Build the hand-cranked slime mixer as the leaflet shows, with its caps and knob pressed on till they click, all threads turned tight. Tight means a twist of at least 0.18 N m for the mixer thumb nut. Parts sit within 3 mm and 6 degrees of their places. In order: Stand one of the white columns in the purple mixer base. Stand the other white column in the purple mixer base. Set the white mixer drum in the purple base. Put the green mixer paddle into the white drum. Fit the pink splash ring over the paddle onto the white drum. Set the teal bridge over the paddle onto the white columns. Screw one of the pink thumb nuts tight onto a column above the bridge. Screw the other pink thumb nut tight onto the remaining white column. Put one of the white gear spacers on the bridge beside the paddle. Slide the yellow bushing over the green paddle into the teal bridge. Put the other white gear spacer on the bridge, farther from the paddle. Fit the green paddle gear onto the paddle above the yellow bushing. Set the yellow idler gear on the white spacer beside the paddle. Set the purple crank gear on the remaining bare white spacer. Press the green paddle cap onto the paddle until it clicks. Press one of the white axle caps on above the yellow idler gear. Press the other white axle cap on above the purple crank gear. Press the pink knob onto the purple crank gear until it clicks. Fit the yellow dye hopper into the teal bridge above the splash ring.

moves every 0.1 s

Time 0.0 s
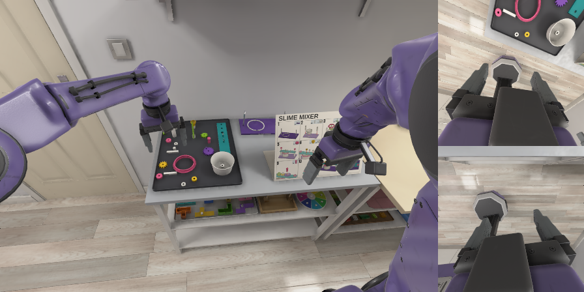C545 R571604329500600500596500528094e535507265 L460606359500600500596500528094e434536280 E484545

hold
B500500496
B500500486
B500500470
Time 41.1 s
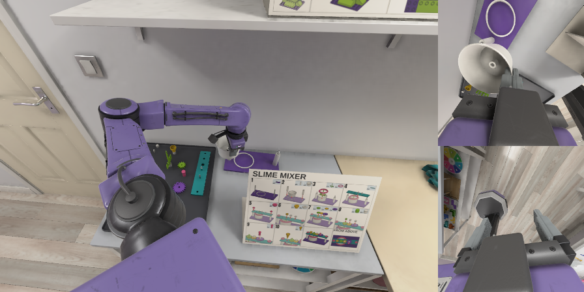C546 R614603192500600500554500416094e544506209 L514647382497599514523514404005e438576350 E558546

L536504528503524500500
L531523525503521500500
L525544520503517500500
L519559515502513500500
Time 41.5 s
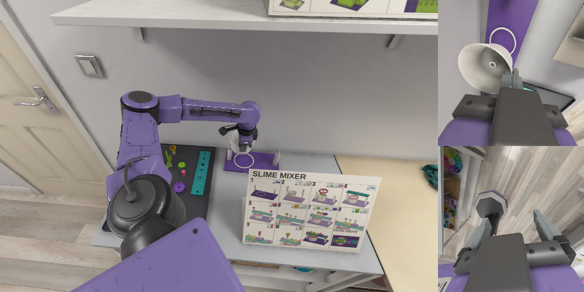C546 R614603192500600500554500416094e544506209 L525650391501599517497517401005e450574355 E558546

L514562511502510500500
L508552507
L503539503
L499523500
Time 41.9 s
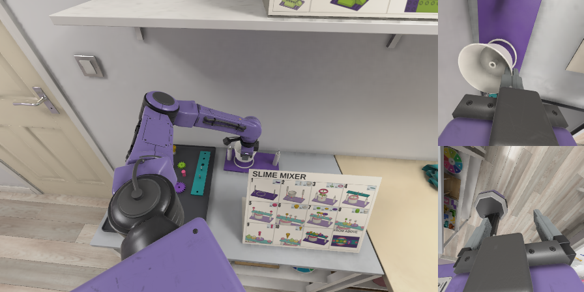C546 R614603192500600500554500416094e543506208 L530670395502598518486518403005e460577357 E558546

hold
hold
hold
hold
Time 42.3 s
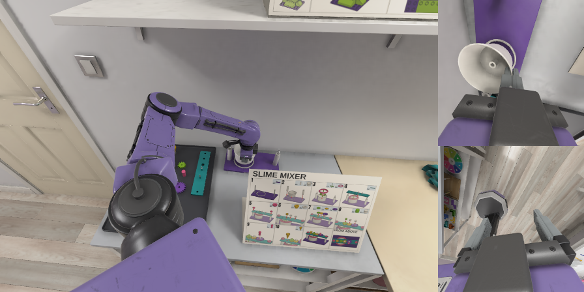C546 R614603192500600500554500416094e544506209 L530673395503598518486519403005e461577358 E558546

hold
L500507500
L501513500499500500500
L501515500
L501512500499500500500
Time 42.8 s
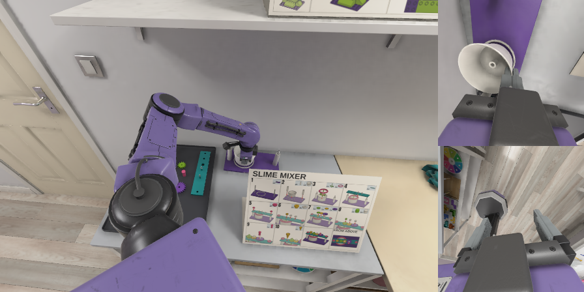C546 R614603192500600500554500416094e544506209 L530676395502598517486518403005e463578358 E558546

L501508500
L500505500
L500503500
hold
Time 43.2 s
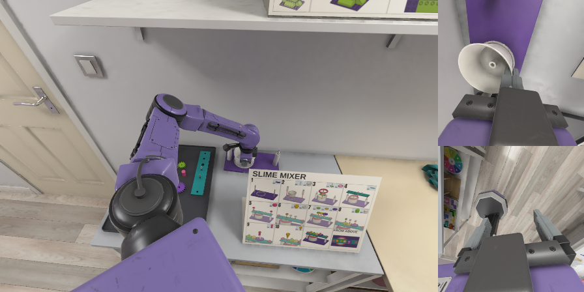C546 R614603192500600500554500416094e544506209 L530679395502599517486517402005e464579358 E558546

hold
L500500500500500500514
hold
hold
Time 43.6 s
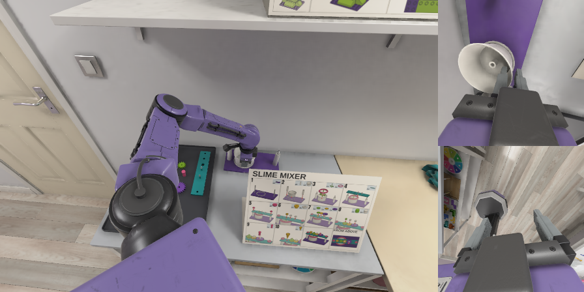C546 R614603192500600500554500416094e544506209 L530679395502598517486517402019e464579358 E558546

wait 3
L500491500e493501499
L498482499500501500500
L489470498500503501500
L478464496499507501500
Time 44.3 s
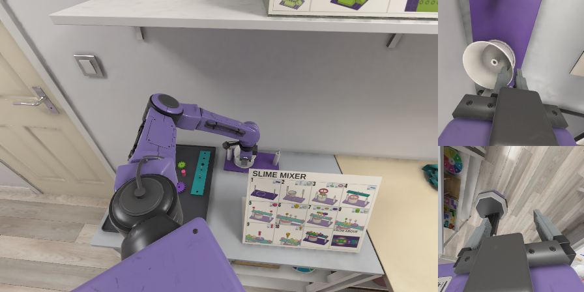C546 R614603192500600500554500416094e543506208 L530675395502598517486517403019e460578358 E558546

L460468493498512503500
L446477491497516503505
L435486492497519504500
L432490493496520504500
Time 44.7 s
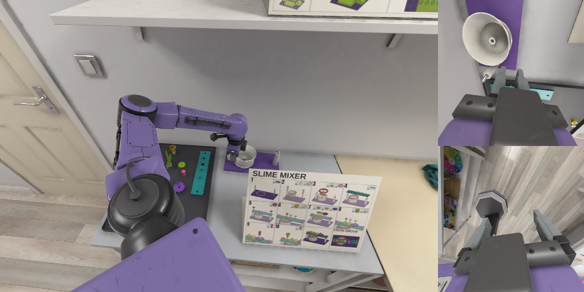C546 R614603192500600500554500416094e543506209 L517665393502599515472515405024e443577353 E558546

L431491496496521504500e445503469
L431491497496521503500e450502467
L431491500496521503500e454501465
L430490502496521503500e459503464
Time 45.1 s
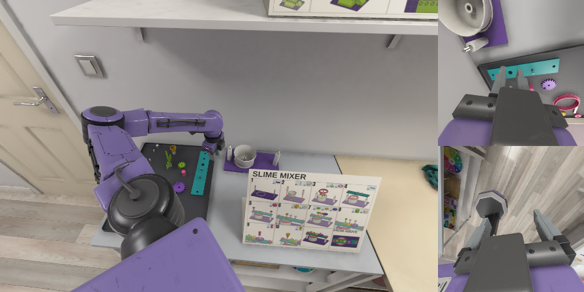C546 R614603192500600500554500416094e544506209 L492662391502599510448510415024e426578342 E558546

L431490504497521503500
R500499500 L431490506497521503500
L432491508496521502500
L432490511496521502500
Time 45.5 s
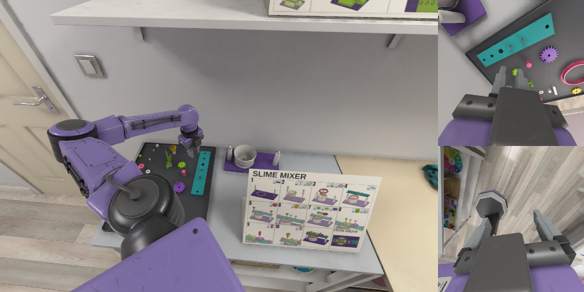C546 R614603192500600500554500416094e544506209 L469658393501600506429505430024e415579330 E558546

L434490513496521502500
L435491514497520502500
L439495515497519501500
L446501515497517501500
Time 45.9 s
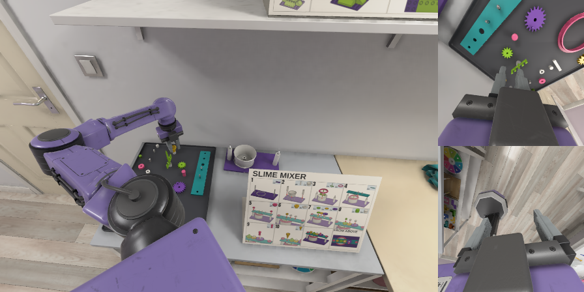C546 R614603192500600500554500416094e544506209 L450656397501600502416502446024e410580324 E558546

L463509511
L481515507499506501500
L494514502
hold
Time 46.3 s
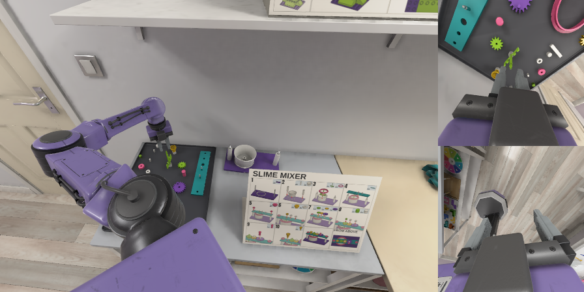C546 R614603192500600500554500416094e544506208 L438659400500600499409500458024e411581324 E558546

hold
hold
hold
hold
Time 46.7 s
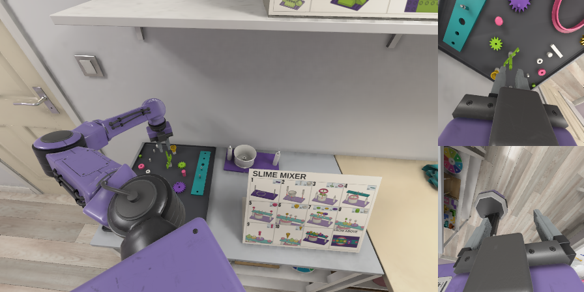C546 R614603192500600500554500416094e544506209 L438660400500600500409500458024e411581324 E558546

L500509500500499500500e501505500
L501518499500498500500
L501529499
L501534500
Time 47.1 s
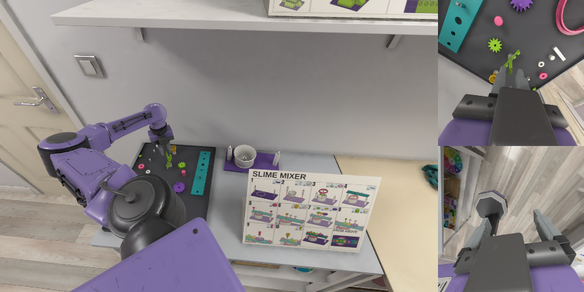C546 R614603192500600500554500416094e544506209 L438666400500600500410500456024e412583325 E558546

L500533500
L500528500
L500518500
hold
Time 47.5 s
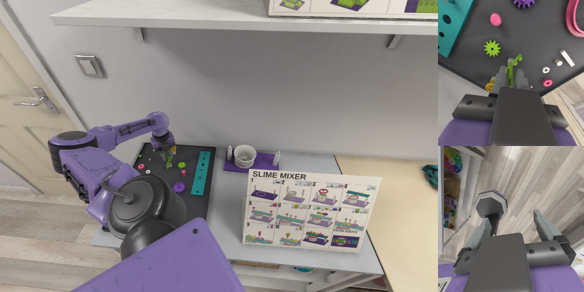C546 R614603192500600500554500416094e544506208 L438675400500600499410500456024e414585328 E558546

hold
L500500499501500500476
hold
hold
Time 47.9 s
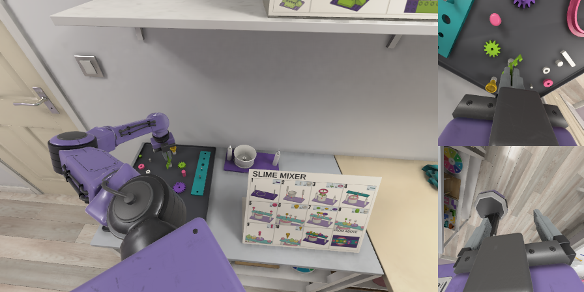C546 R614603192500600500554500416094e544506209 L438675400500600500410500456007e414585328 E558546

hold
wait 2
L500491500
L501482500500499500500
L510470501500495500500
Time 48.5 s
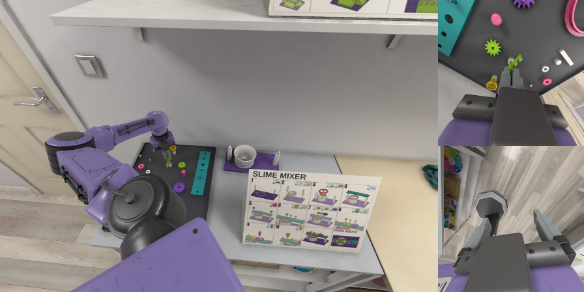C546 R614603192500600500554500416094e544506208 L438672400500600500410500456007e413584327 E558546

L522465501499490500500e499494500
L536467502499484500500
L545473503499480500500
L551478504500477500500
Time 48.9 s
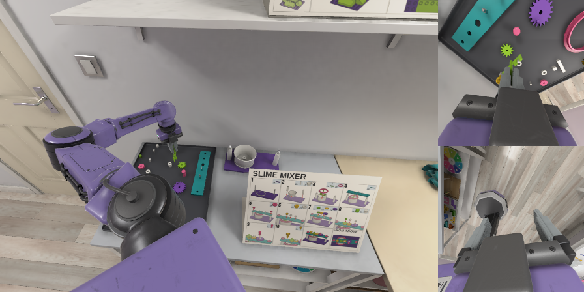C546 R614603192500600500554500416094e544506209 L450661401500600500420500440007e414582328 E558546

L552480504500476500500
L553480503500476499500
L553480503500477499500
L553480503500477499500
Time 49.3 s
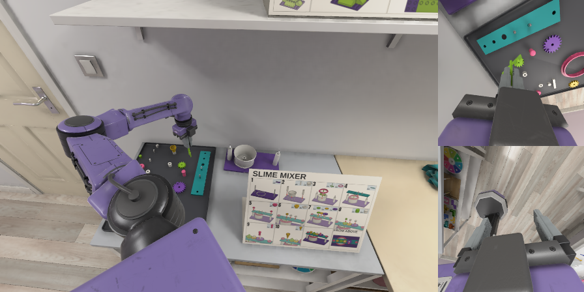C546 R614603192500600500554500416094e544506209 L467655402500600500439500421007e419579335 E558546

L553480503500476500500
L552480503500476500500
L552480504500476500500
L552481503500476500500
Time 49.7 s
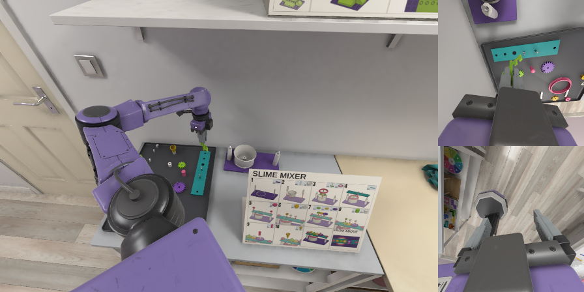C546 R614603192500600500554500416094e543506209 L482649403500600500460500409007e426577342 E558546

L552480503500476499500
L552481503500476500500
L552481504500476499500
L553485504500476500500
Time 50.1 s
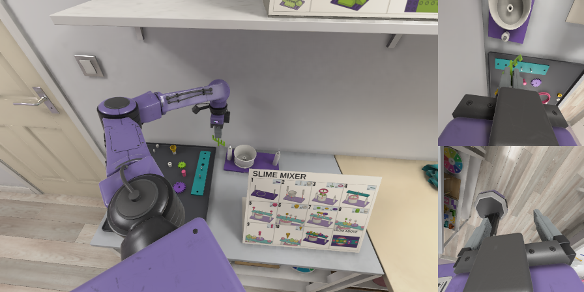C546 R614603192500600500554500416094e544506209 L501642405500600500490500401007e437575349 E558546

L553490503500476499500
L552500503501477500500
L552510503501477499500
L551525503501477500500
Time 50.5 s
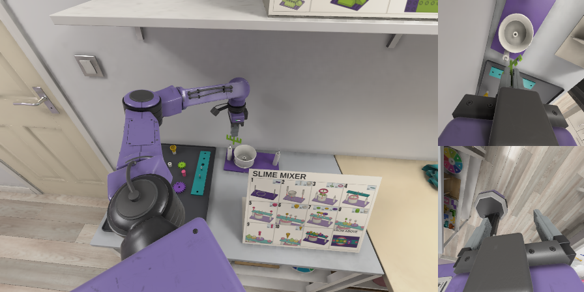C546 R614603192500600500554500416094e543506209 L519642406500600500517500401007e450574355 E558546

L549537503500478499500
L538546503500482500500
L526549502501488499500
L512543501
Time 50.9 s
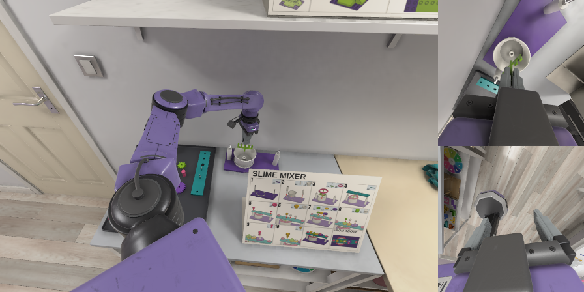C546 R614603192500600500554500416094e543506208 L531657407500600500536500407007e466576358 E558546

L504533500501498499500
L500519500
hold
L499503500
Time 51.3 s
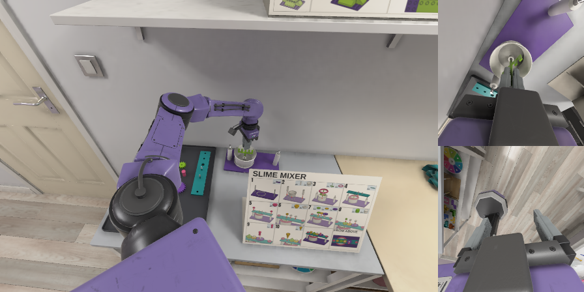C546 R614603192500600500554500416094e544506209 L532663407501600501537501407007e470578359 E558546

hold
hold
hold
L500505500499499501500
L500510500499498502500
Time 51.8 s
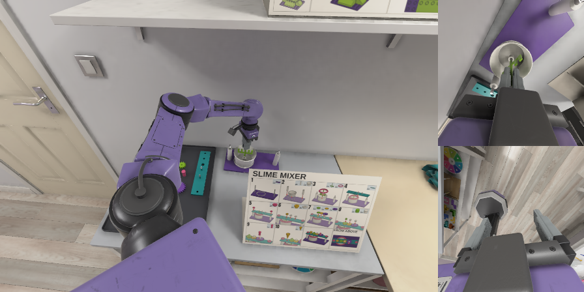C546 R614603192500600500554500416094e544506209 L532664407500600500537500407007e470578359 E558546

L501512500499498502500
L500511500
L500509500
L500509500
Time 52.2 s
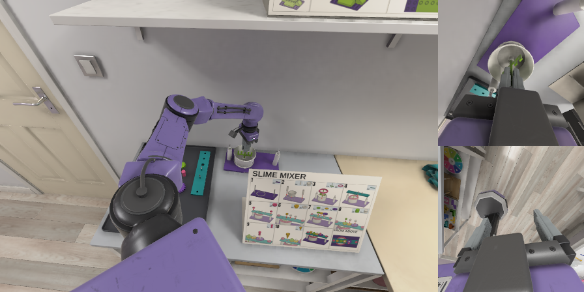C546 R614603192500600500554500416094e543506209 L532668407499600500538500408007e472580358 E558546

L500509500
L500509500
L500508500
L500506500e500505499
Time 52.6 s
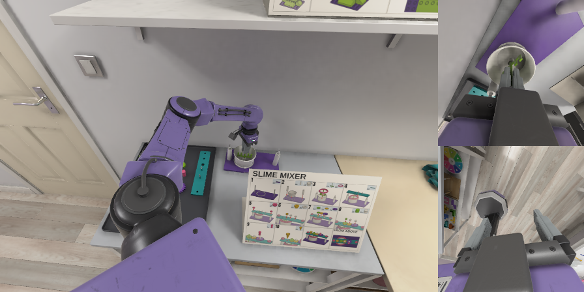C546 R614603192500600500554500416094e543506209 L532671407499600500538500408007e473581358 E558546

hold
hold
L499501500
hold
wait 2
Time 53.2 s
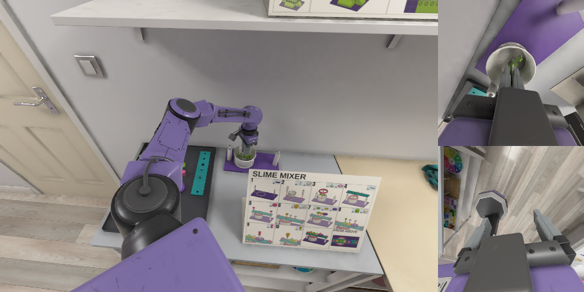C546 R614603192500600500554500416094e544506209 L532672407499600500538500408007e473582358 E558546

hold
hold
hold
L499501500499500500512
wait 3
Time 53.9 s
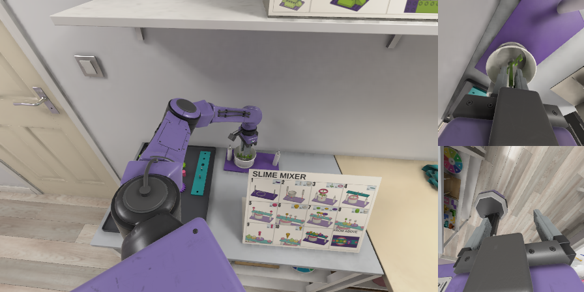C546 R614603192500600500554500416094e544506209 L531672407499600499538499408019e473582358 E558546

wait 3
L500499500
hold
L501499500
hold
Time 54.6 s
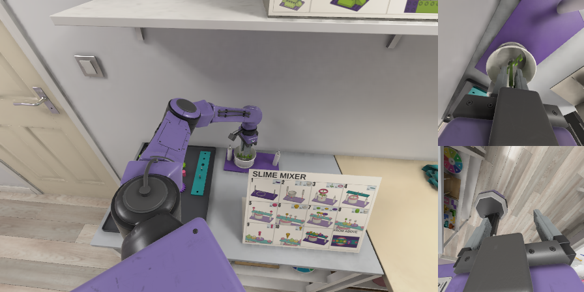C546 R614603192500600500554500416094e544506209 L531672407499600499538499408019e473582358 E558546

hold
hold
L500490499
L500480499
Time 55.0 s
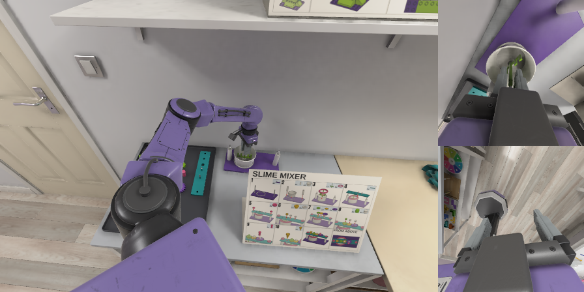C546 R614603192500600500554500416094e544506208 L532671407499600499538499408019e473582358 E558546

L500464500
L496455499500498500500
L483457492500490500500
L465467484500480500500
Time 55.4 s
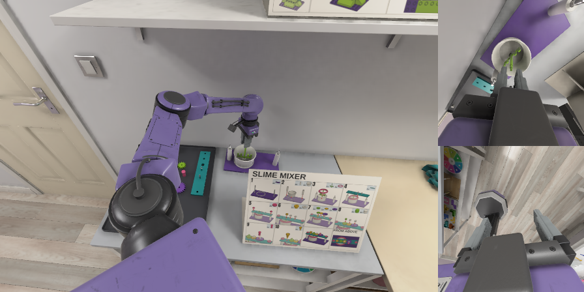C546 R614604192500600500554500416094e543506209 L529657406499600499543500410019e467577359 E558546

L449484477500470501500
L439498473500465501500
L436509471500463500500
L435515470500462500500
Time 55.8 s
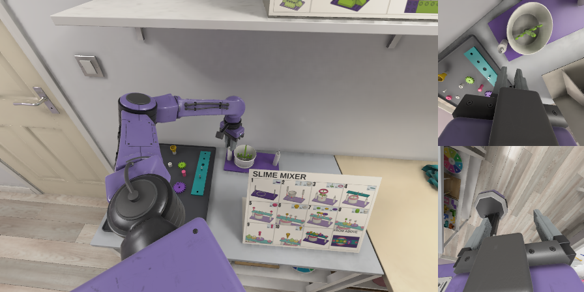C546 R614603192500600500554500416094e544506209 L510656397499600500574501432019e447575354 E558546

L436517470500462500500
L435517470499462500500e445506467
L435517470499462500500e448501463
L435517470500462500500
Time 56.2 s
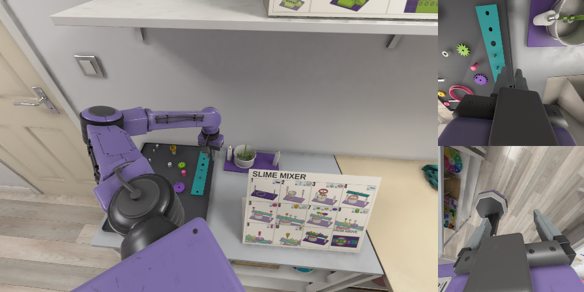C546 R614603192500600500554500416094e544506209 L489662387500600500595500470019e427578343 E558546

L435516471500463501500
L436516471500463501500
L436516471500463500500
L436517471500463500500
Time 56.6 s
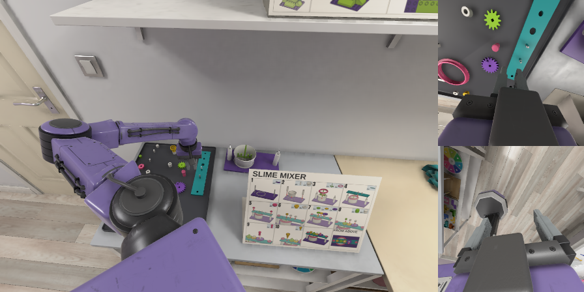C546 R614603192500600500554500416094e544506209 L468667378500600500599500512019e413576329 E558546

L436517470500463500500e472494452
L436516471500463500500e475495452
L436516470500463500500e479495452
L437517471500463500500e484487458
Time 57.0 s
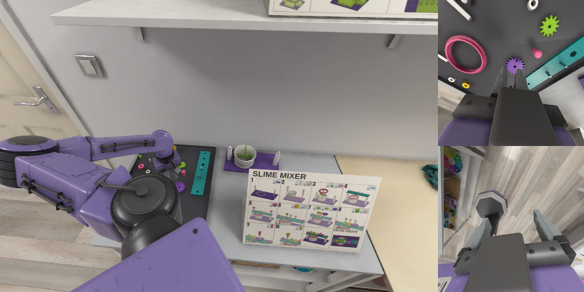C546 R614603192500600500554500416094e544506209 L447672368500600500585500553019e405574312 E558546

L441519473499466500500e492479474
L448522476500470500500e499471491
L464524484500479500500e504477507
L481523492e505489513
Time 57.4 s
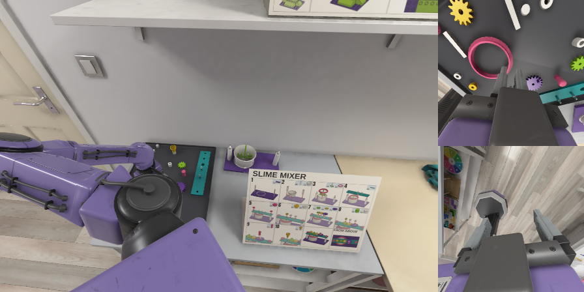C546 R614603192500600500554500416094e544506209 L432679361500600500565500576019e403566307 E558546

L494517498e504499512
hold
hold
hold
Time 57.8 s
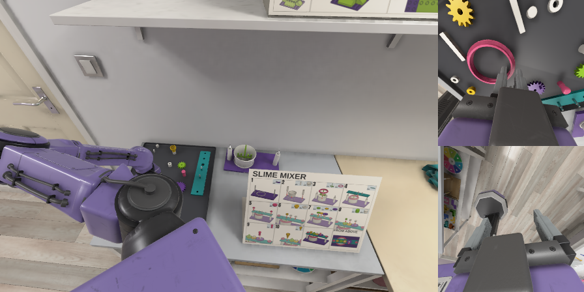C546 R614603192500600500554500416094e544506208 L430683360500600500563500578019e404566309 E558546

hold
L501505500
L501510500
L501515500
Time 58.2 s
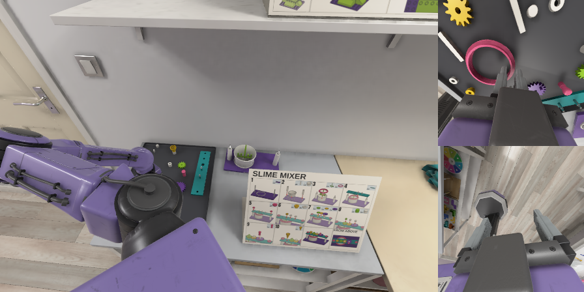C546 R614603192500600500554500416094e544506209 L430685360500600500563500578019e404567310 E558546

L500514499
L500510500
hold
hold
